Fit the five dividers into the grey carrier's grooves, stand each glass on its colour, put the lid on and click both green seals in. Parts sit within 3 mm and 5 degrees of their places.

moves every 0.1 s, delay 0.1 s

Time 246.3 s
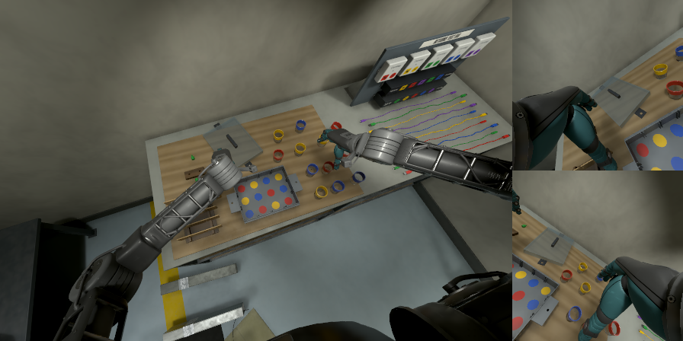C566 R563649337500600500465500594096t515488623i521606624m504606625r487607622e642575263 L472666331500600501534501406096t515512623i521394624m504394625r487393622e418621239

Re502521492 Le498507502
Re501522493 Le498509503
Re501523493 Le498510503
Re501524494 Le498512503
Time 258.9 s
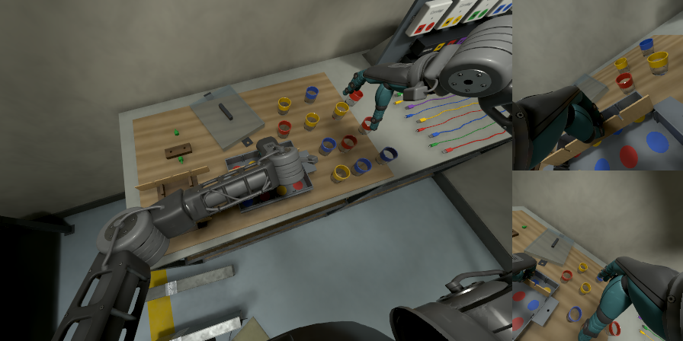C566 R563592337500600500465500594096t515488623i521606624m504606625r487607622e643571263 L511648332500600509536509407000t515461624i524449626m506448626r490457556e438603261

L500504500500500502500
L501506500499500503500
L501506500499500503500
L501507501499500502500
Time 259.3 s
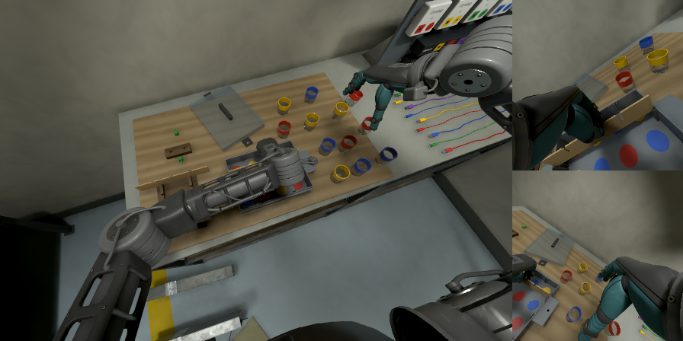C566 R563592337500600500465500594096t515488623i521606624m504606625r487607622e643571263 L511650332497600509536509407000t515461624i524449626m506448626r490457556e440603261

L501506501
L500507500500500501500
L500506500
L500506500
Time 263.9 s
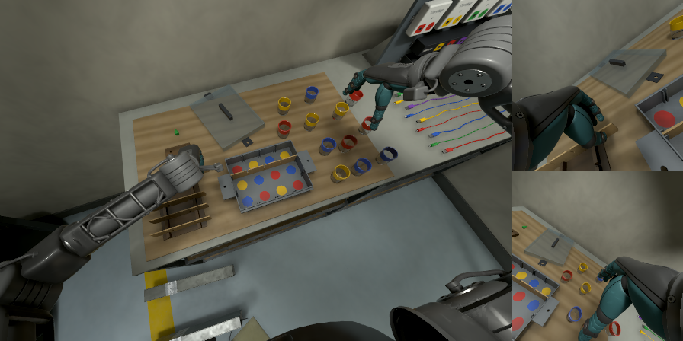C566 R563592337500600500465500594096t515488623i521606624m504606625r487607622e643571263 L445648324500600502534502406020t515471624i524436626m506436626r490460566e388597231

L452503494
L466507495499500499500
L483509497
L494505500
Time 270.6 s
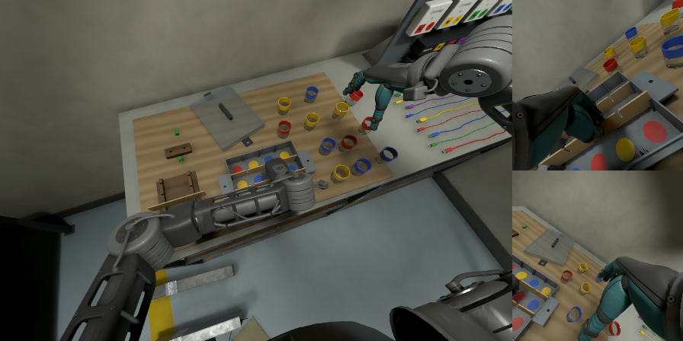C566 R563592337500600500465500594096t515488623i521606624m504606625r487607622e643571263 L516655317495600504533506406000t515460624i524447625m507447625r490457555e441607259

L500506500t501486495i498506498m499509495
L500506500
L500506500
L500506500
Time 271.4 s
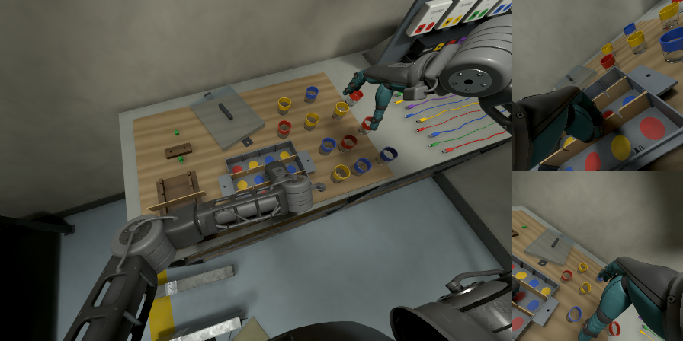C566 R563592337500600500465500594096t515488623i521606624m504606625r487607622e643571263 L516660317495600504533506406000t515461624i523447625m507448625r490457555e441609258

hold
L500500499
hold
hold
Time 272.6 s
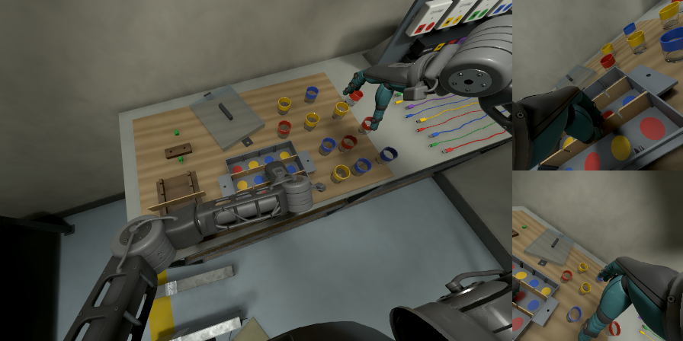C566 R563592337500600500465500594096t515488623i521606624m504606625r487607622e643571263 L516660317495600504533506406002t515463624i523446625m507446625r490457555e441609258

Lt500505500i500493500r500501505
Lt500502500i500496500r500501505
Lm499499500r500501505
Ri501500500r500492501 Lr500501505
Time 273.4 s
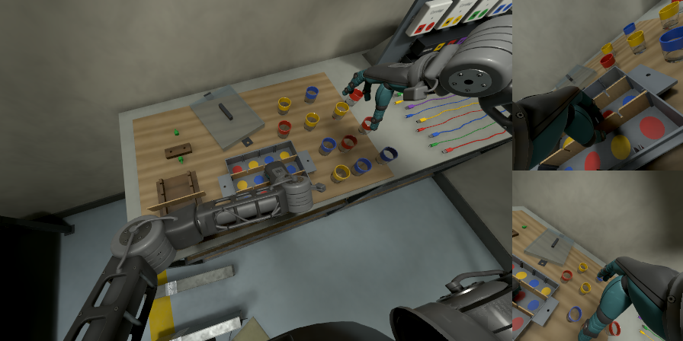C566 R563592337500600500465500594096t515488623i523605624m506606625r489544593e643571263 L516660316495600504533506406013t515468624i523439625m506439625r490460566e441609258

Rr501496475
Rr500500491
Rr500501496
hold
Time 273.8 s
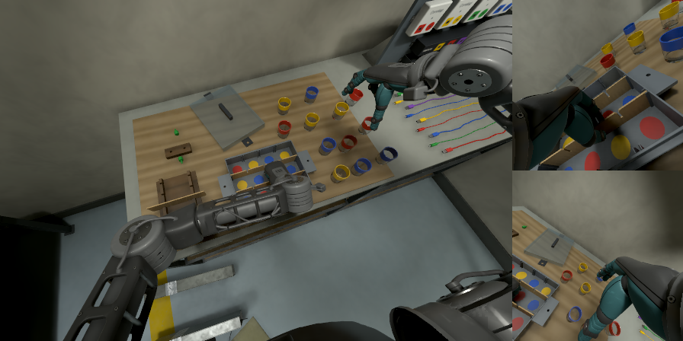C566 R563592337500600500465500594096t515488623i524605624m506606625r490540567e643571263 L516660317495600504533506406013t515468624i523439625m506439625r490460566e441609258

Re499503501
Re499508502
hold
Re498511503
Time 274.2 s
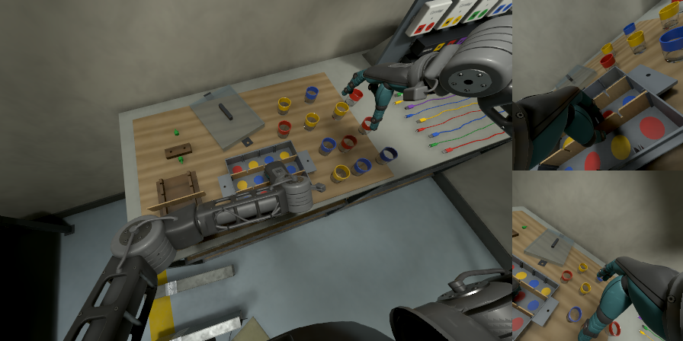C566 R563592337500600500466500594096t515488623i524605624m506606625r490540566e642572264 L516660317495600504533506406013t515468624i523439625m506439625r490460566e441608258

Re497512504
R499500500e495516505
Re495517505
Re492520507
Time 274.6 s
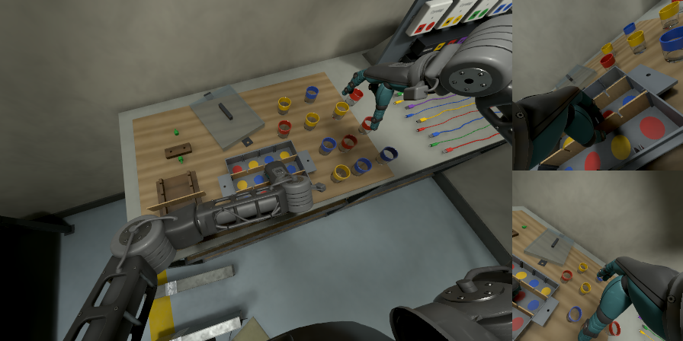C566 R563592337500600500466500594096t515488623i524605624m506606625r490540566e641579266 L516660317495600504533506406013t515468624i523439625m506439625r490460566e441609258

R498502500t500504501i500494501m500495500e492522508 L500499500t500505500i500494500m500495500
R489504495t500512501i500485501m500488500e494511507 L500488500t500507500i500493500m500493500
R479509490t500512501i500486501m500488500 L499476500
R467514484t500513500i500489500m500488500e497488510 L490465499
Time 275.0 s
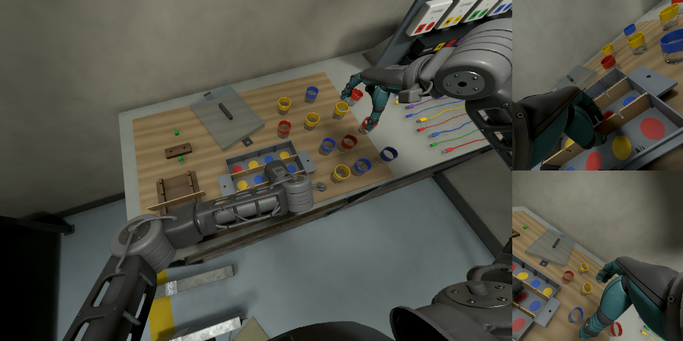C566 R559594335500600500466500594080t515498624i524592626m506596625r490540566e638583268 L516656316495600504533506406025t515473624i523433625m506433625r490460566e441608259

R459519481t500512500i500489500m500488500e489504519 L478461498
R452521478t500513500i500490500m500488500e475525529 L462468495
R449522477t500513500i500489500m500488500 L450480493
R449522476t500511500i500488500m500488500 L443489492
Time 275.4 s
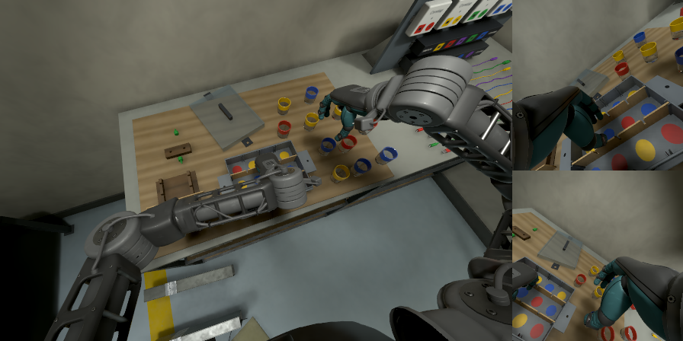C566 R544601328500600500466500594055t515512624i524580626m506583625r490540566e634586275 L506644315495600504533506406027t515474624i523432625m506432625r490460566e433604259

R450523476t500510500i500487500m500488500 L441492492499500499500e446494479
R450523476t500509500i500494500m500488500 L442492492e447491476
R449523476t500509500i500494500m500495500 L442492492e450490473
R450522476499500499500t500503500m500495500 L443491492e453490469
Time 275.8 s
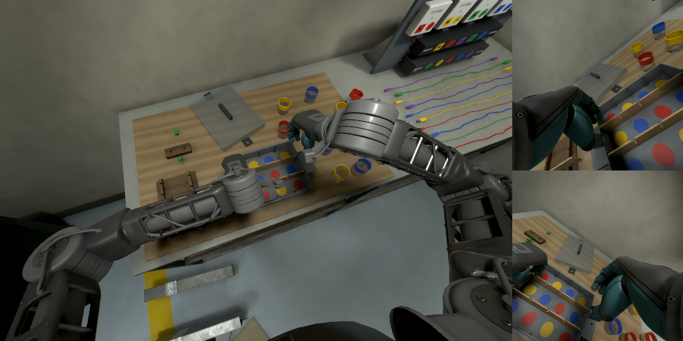C566 R522611317499600500466500594026t515526625i524567626m506567625r490540566e612603289 L480640311496600504533505406027t515474624i523432625m506432625r490460566e407601248

R450522476t500504500 L442491492e455488466
R450522476t500507498i499495498m500494498r500500499 L442491492499499499500e457487463
R450523476t500502500i500500499m500499500 L442492492e460486461
R451522476i500501500m500501500 L443492491e464484459
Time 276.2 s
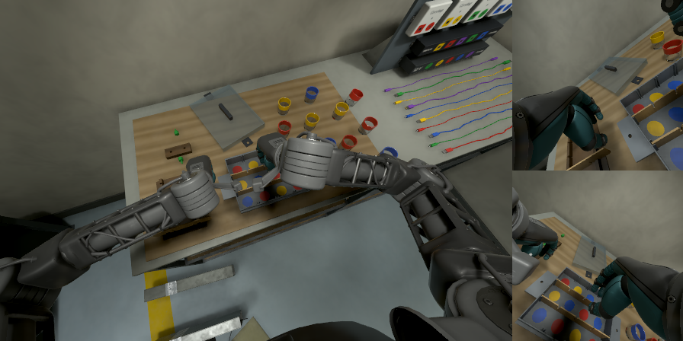C566 R502619307500600500466501594016t515531624i523562625m506562625r490540566e591612295 L457636308497600503534504406027t515474624i523432625m506432625r490460566e389596233

R451522476 L443492491
R451522476r500500501 L442491492
R451523476 L442492492499500500500
R451522476501501500500 L442492492
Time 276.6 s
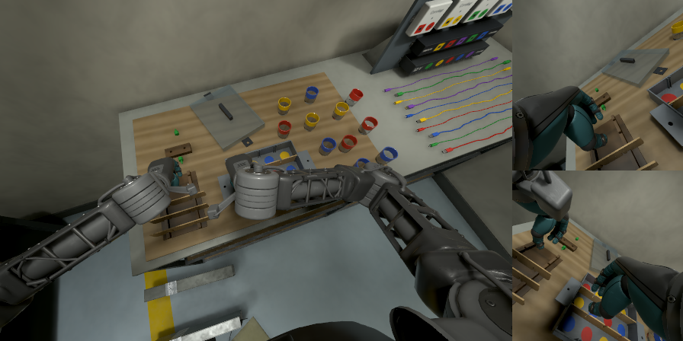C566 R483628298500600499467501594020t515529625i524564625m506564625r490540566e571618294 L434633304497600502534503406027t515474624i523432625m506432625r490460566e378589216

R451522476 L443492492499500499500
R450522476e455505490 L442491492e485478458
R451522477e456503488 L442491492e489478460
R451522477e457503486 L442491492e492480463
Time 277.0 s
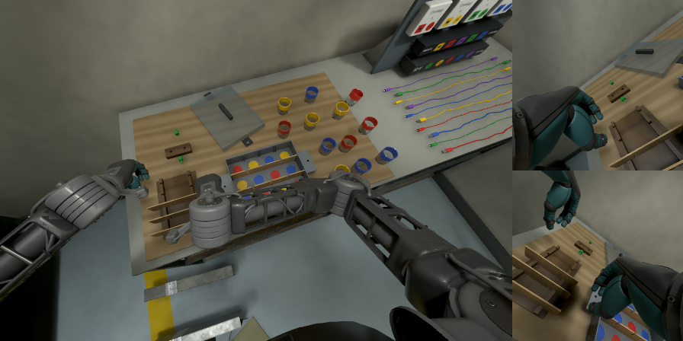C566 R465636290501600500467500595020t515529625i524564625m506564625r490540566e557621291 L414630301498600501534502406027t515474624i523432625m506432625r490460566e373584203

R451522476e458503482 L443492492499500499500e495483466
R452521476e459497485 L442491492
R455519478e461486493 L442491493
R467520485e471482501 L443492492
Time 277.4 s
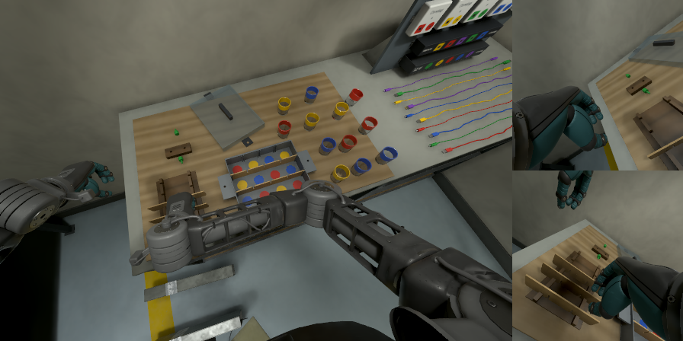C566 R444646279501600500467500595020t515529625i524564625m506564625r490540566e536619284 L388626297499600501534501406027t515474624i523432625m506432625r490460566e370575186

R480519491e483484504 L445491493
R492514497e494492504 L454493494
Re498497502 L465495495500500499500
R500501500 L480497497
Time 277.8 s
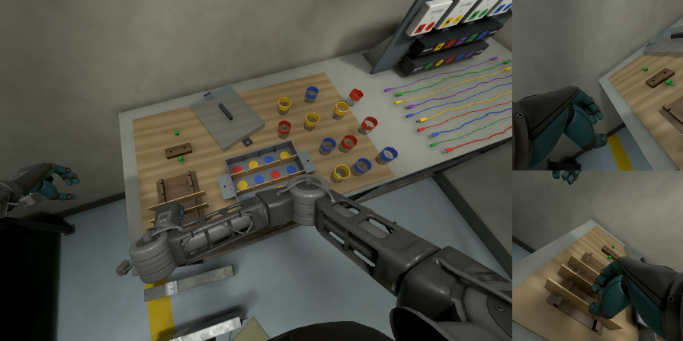C566 R438651277500600500467500595020t515529625i524564625m506564625r490540566e531615285 L369623295500600501534501406027t515474624i523432625m506432625r490460566e370572180

hold
hold
L501501500
hold
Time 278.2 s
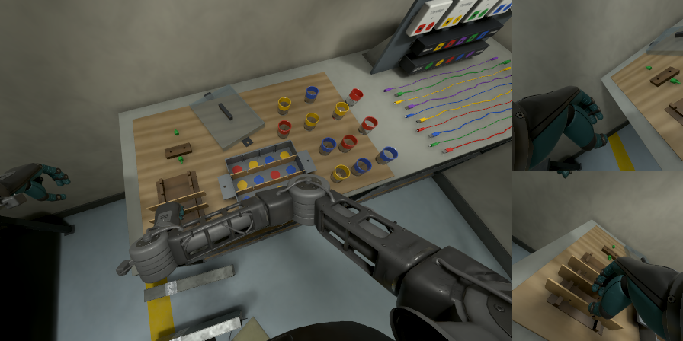C566 R438651277500600500467500594020t515529625i524564625m506564625r490540566e531615285 L367623294500600501534501406027t515474624i523432625m506432625r490460566e370572180

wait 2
R500509497500501500500t500506500i500495500m500496500e499497502
R500518495500502500500e498495502
R500523495t500506500i500495500m500495500e499498501
R500520497t500505500i500495500m500495500
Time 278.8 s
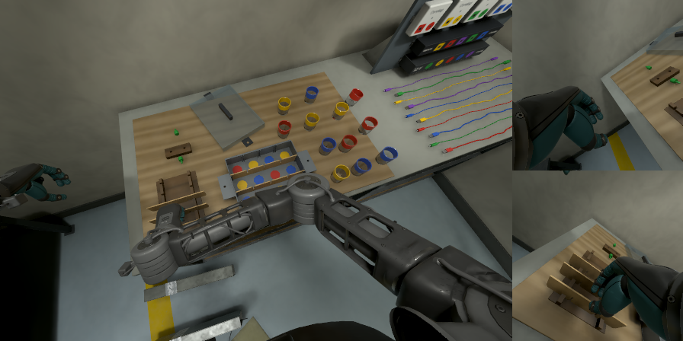C566 R438656275500600500469500595011t515534625i524560625m506561625r490540566e530614286 L367623294500600501534501406027t515474624i523432625m506432625r490460566e370572180

R500513499t500505500i500495500m500495500
Rt500505500i500495500m500495500
Rt500505500i500494500m500495500
Rt500501500i500498500m500495500
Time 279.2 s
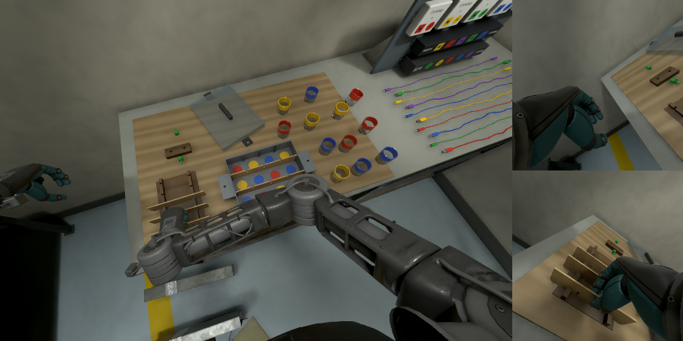C566 R438660275500600500469500595001t515539625i524555626m506555625r490540566e531615285 L367623294500600501534501406027t515474624i523432625m506432625r490460566e370572180

Rt500507497i499497498m500498498r500500499
Rt501514495i498495497m500497497r500500497
Rt502519493i498493497m500495496
Rt502517494m499493497r500500497
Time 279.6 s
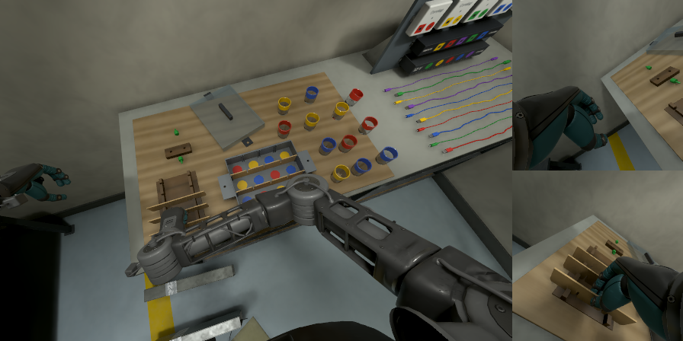C566 R438660275500600500469500595000t515541624i524554625m506554625r490540564e531615285 L367623294500600501534501406027t515474624i523432625m506432625r490460566e370572180

Ri498492497r500500497
R500494500t502515494r500500497
R500482500m500493496r500500497
R502467502e498488508
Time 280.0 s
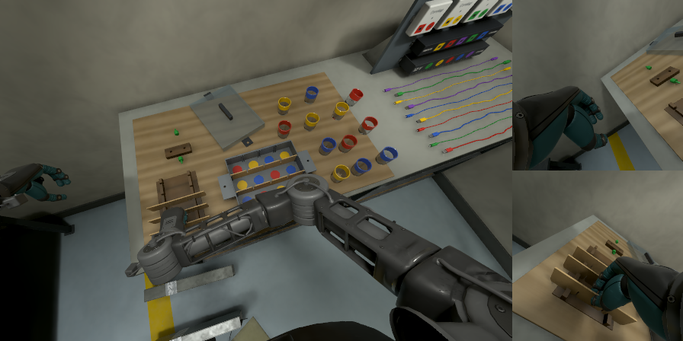C566 R438659275500600500469500595000t515541624i524554626m506555625r490541561e531615285 L367623294500600501534501406027t515474624i523432625m506432625r490460566e370572180

R506455504r500501497e499480515
R513458508500497500500e508480520
R518473511500490500500
R525489515500484500500r500501498
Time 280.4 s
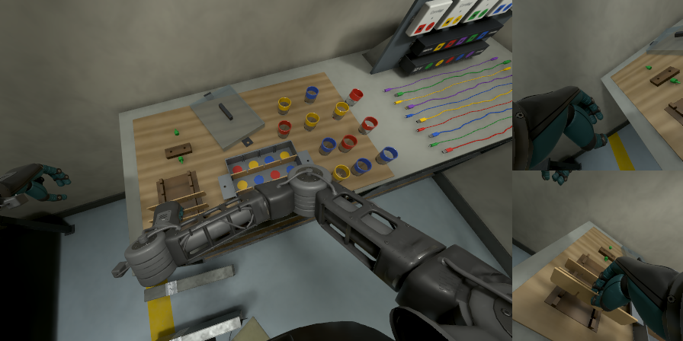C566 R441645276500600500468500595000t515541624i524554626m506554625r490541558e531609290 L367623294500600501534501406027t515474624i523432625m506432625r490460566e370572180

R531497519500481500500
R535499523500481500500
R537500524500480500500e559491520
R538500523500480501500e562488517
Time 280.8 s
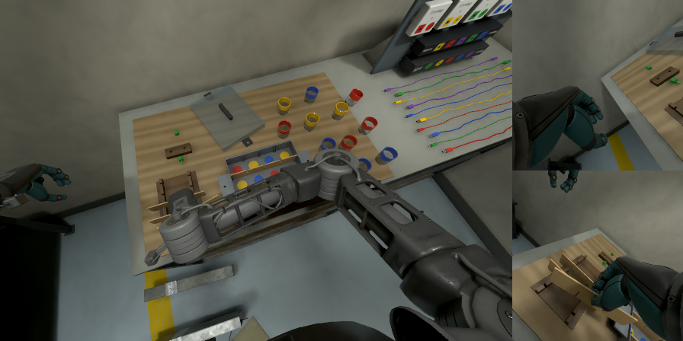C566 R452642283500600500446500584000t515541624i524554626m506554625r490542556e548606300 L367623294500600501534501406027t515474624i523432625m506432625r490460566e370572180

R538500523500480501500e563486512
R538500523500481501500e563485507
R537500523500481501500
R538500523500481501500
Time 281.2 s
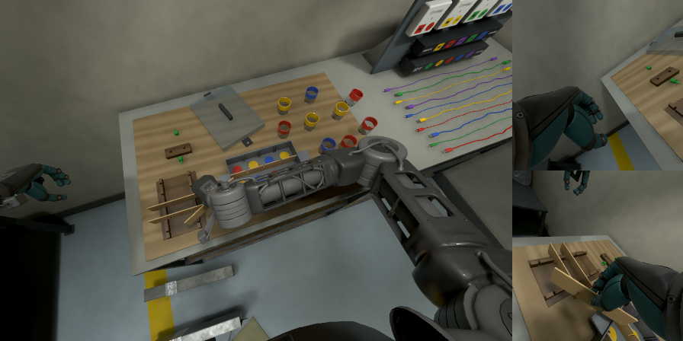C566 R469642294498600500423498564000t515541624i524554626m506554625r490542556e579600305 L367623294500600501534501406027t515474624i523432625m506432625r490460566e370572180

R538500524500480500500
R538500524500480500500
R537500524500480500500
R538500523500480501500
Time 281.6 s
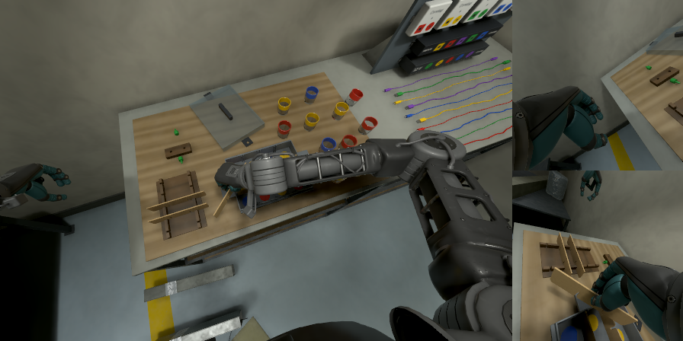C566 R484642303498600500409498541000t515541624i524554626m506554625r490542556e600592302 L367623294500600501534501406027t515474624i523432625m506432625r490460566e370572180

R538500524501480501500
R538501524501481501500e532477487
R537501523500480500500e527480488
R538500524500480500500e523487487
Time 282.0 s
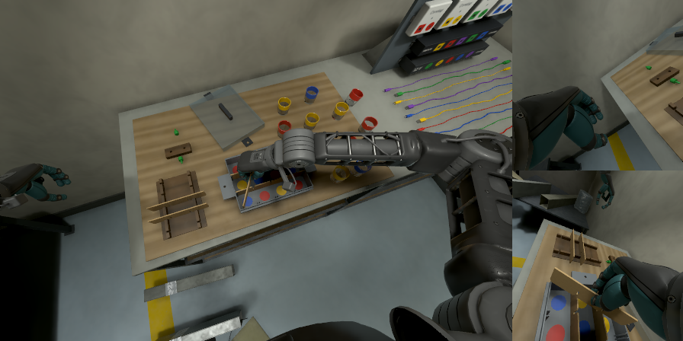C566 R497642311497600500402497518000t515541624i524554626m506554625r490542556e611585298 L367623294500600501534501406027t515474624i523432625m506432625r490460566e370572180

R538500523500480500500e519494487
R538500522500480500500e515496489
R537500522500480500500e511496492
R533500521501481501500
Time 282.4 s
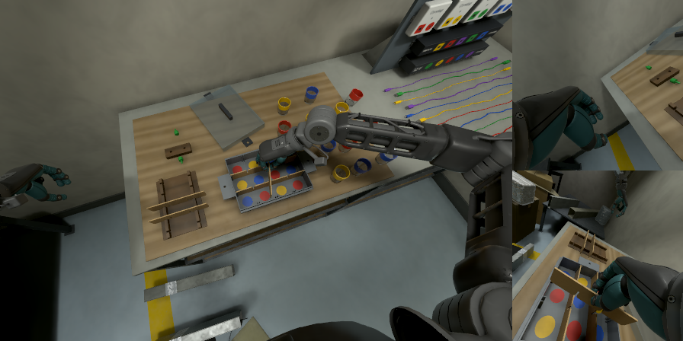C566 R514642321496600499401496488000t515541624i524554626m506554625r490542556e620581292 L367623294500600501534501406027t515474624i523432625m506432625r490460566e370572180

R526500516501483501500
R517504510500488500500
R511510507500494500500
R507512504
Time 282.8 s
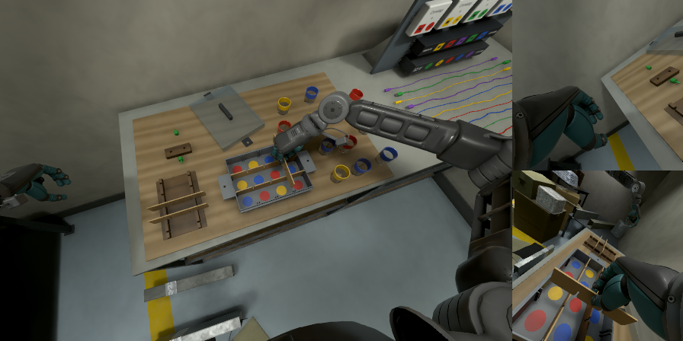C566 R523643327496600498405495468000t515541624i524554626m506554625r490542556e621582291 L367623294500600501534501406027t515474624i523432625m506432625r490460566e370572180

hold
R501502500
hold
hold
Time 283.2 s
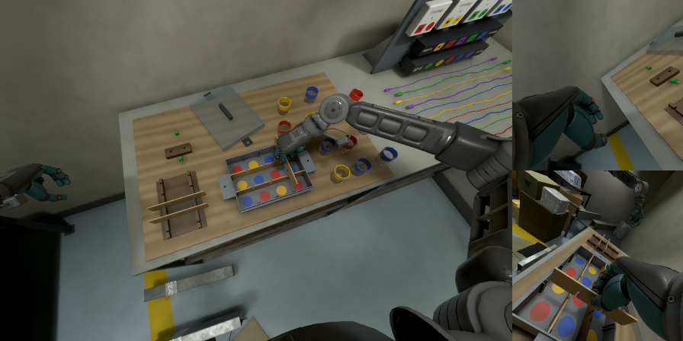C566 R525645328495600499405495468000t515541624i524554626m506554625r490542556e621582291 L367623294500600501534501406027t515474624i523432625m506432625r490460566e370572180

hold
R501503497499500498500
R503506495498500497500
R503506495
R502503498499500499500
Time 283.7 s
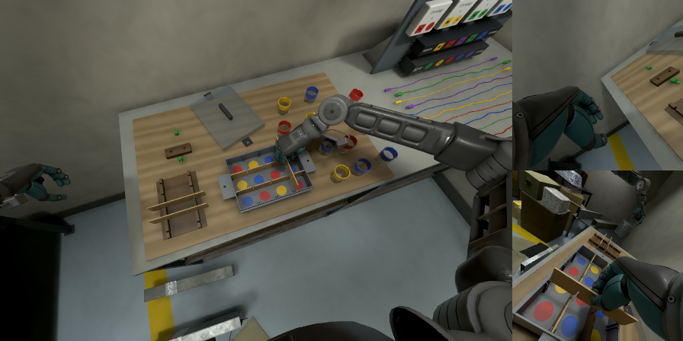C566 R526647327498600497405497468000t515541624i524554626m506554625r490542556e621582291 L367623294500600501534501406027t515474624i523432625m506432625r490460566e370572180

hold
hold
hold
hold
R499500500498500500500
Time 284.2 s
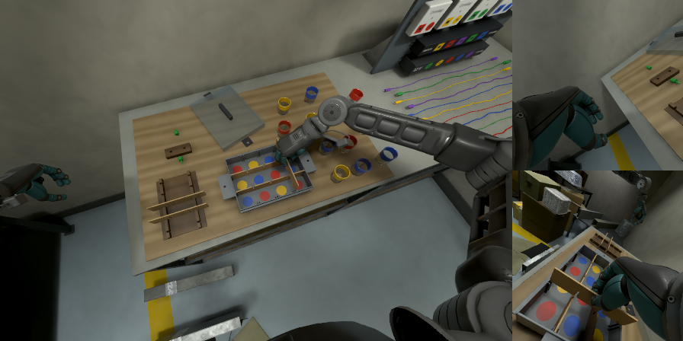C566 R526647327498600497405497468000t515541624i524554626m506554625r490542556e621583291 L367623294500600501534501406027t515474624i523432625m506432625r490460566e370572180

R499499501496499499500
R499500501495499499500
R499503502497500499500
R500506500
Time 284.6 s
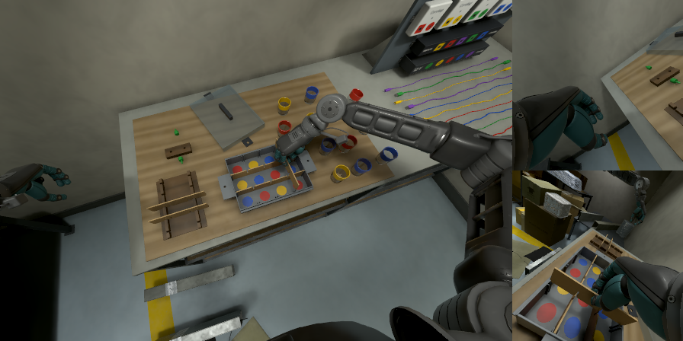C566 R525647327499600491406497467000t515541624i524554626m506554625r490542556e619583292 L367623294500600501534501406027t515474624i523432625m506432625r490460566e370572180

R501507500
R501506500
R500505501
R499504501501500500500
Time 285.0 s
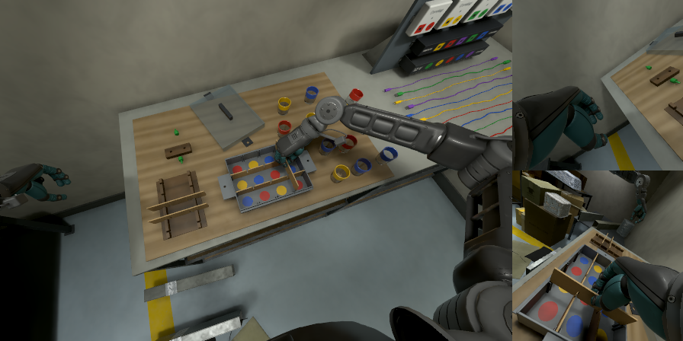C566 R526649327500600491405497468000t515541624i524554626m506554625r490542556e619584292 L367623294500600501534501406027t515474624i523432625m506432625r490460566e370572180

R499504501502500500500
R500504499503500501500
R501505499503500501500
R501506499503500501500
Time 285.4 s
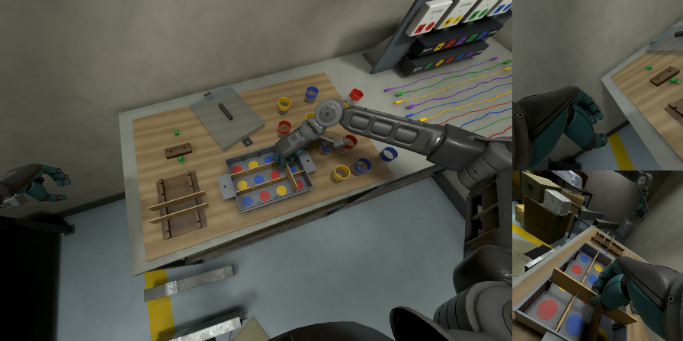C566 R525651327499600494405497468000t515541624i524554626m506554625r490542556e619584292 L367623294500600501534501406027t515474624i523432625m506432625r490460566e370572180

R501506498
R500506499
R500506500
R500506500
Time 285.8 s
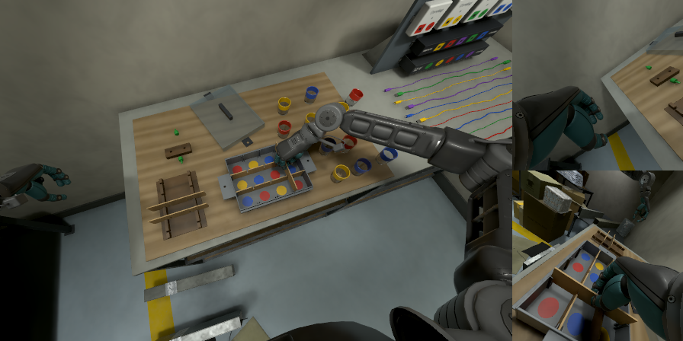C566 R526653326498600496406497467000t515541624i524554626m506554625r490542556e620585291 L367623294500600501534501406027t515474624i523432625m506432625r490460566e370572180

R500506500
R500506500
R500507500
R501507500
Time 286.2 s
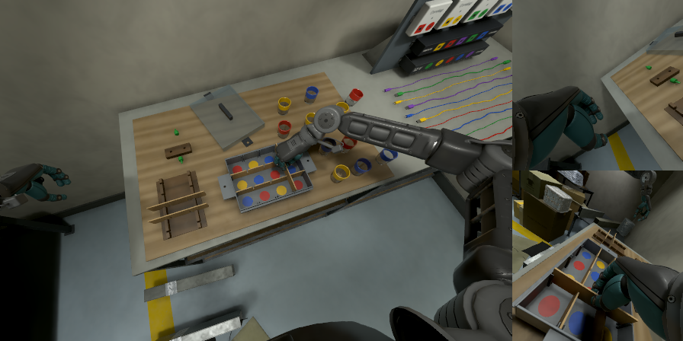C566 R526656326498600496406497467000t515541624i524554626m506554625r490542556e619586291 L367623294500600501534501406027t515474624i523432625m506432625r490460566e370572180

R501507500
R500506500
R500506500
R500506500
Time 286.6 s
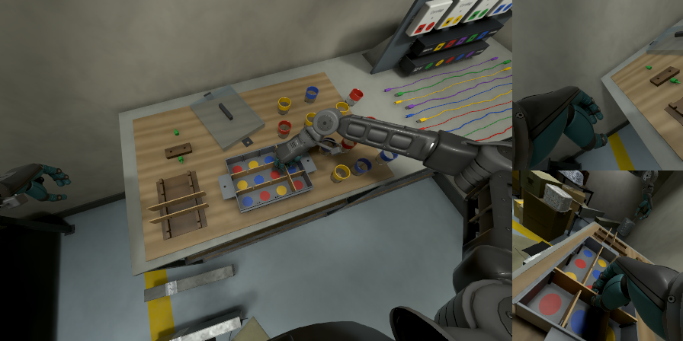C566 R526659326498600496406497467000t515541624i524554626m506555625r490542556e619587291 L367623294500600501534501406027t515474624i523432625m506432625r490460566e370572180

R501506500e500497501
R501506500e500497501
Re500499500
R500503500
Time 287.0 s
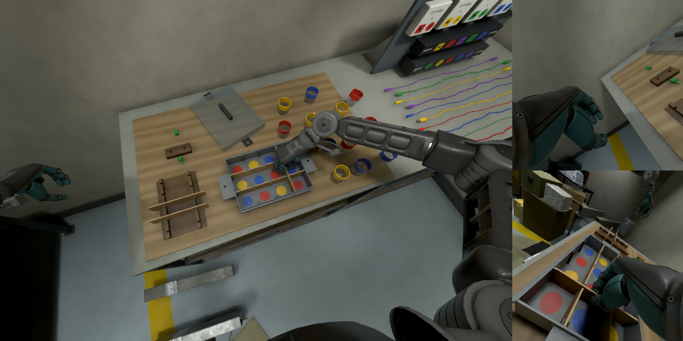C566 R526660326498600496406497467000t515542624i524554626m507555625r490542556e618587292 L367623294500600501534501406027t515474624i523432625m506432625r490460566e370572180

R500500500
hold
hold
hold
hold
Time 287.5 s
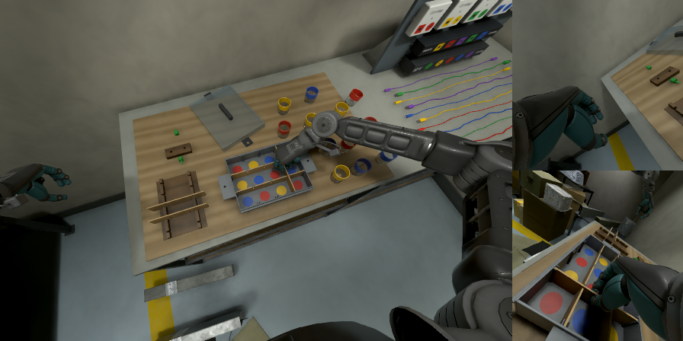C566 R526661326498600496406497467000t515541624i524554626m506554625r490542556e618587292 L367623294500600501534501406027t515474624i523432625m506432625r490460566e370572180

hold
R501500500t501509497i499494498m499496498r500501500
R501499500t500502500i500499500m500499500r500501500
Rt500498500i500502500m500501500r500499500
Rt500497500i500503500m500503500r500499500
Rt500493499i500506499m500506499r500499501
Rt500493500m500507500r500499505
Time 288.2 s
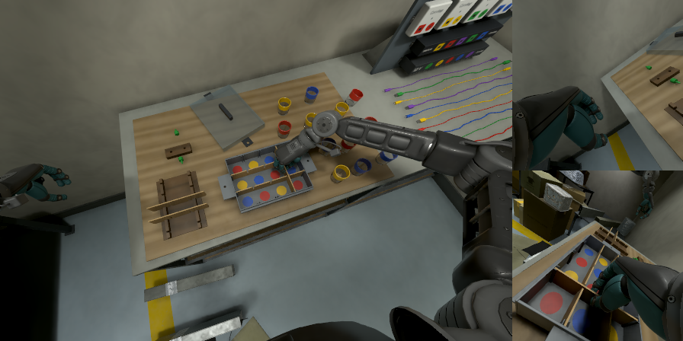C566 R526660326498600496406497467004t515539624i524557626m506557625r490542556e619587292 L367623294500600501534501406027t515474624i523432625m506432625r490460566e370572180

Rm500503500r500498507
Rr500498506
R500493500t500496500i500503500m500502500r500500505
R500481500r500500503
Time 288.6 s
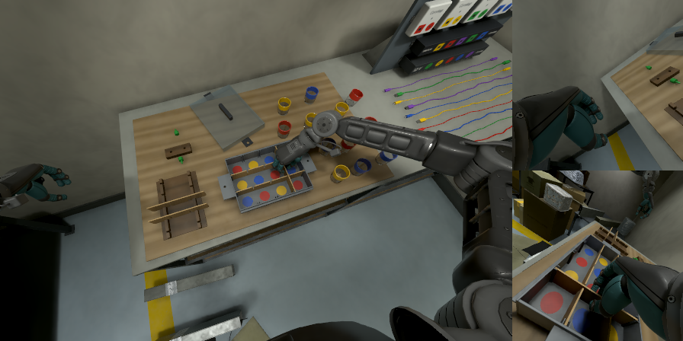C566 R526660326498600496405497467014t515533624i524562625m506562625r490540562e619587292 L367623294500600501534501406027t515474624i523432625m506432625r490460566e370572180

R495472498501502500500
R486472494500506500500r500500501
R476481489500511500500
R468491485500516499500
